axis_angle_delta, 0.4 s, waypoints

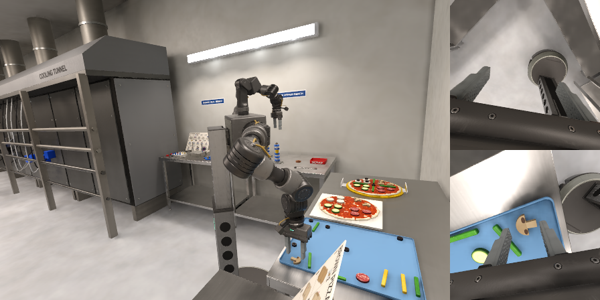R 120 -541 44, 0 0 -100, -69 73 0, 48. L 377 415 412, 0 0 -100, 0 -100 0, 110. Base. Camera -178 -1303 624, 8 98 -20, 99 -10 -8

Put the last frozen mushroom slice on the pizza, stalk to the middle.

right position: -0.2 -0.2 -0.4; rotation: -0.11 0.27 0.96 0.2
left position: 0.1 0.0 0.0; rotation: 0.26 0.96 0.09 0.1
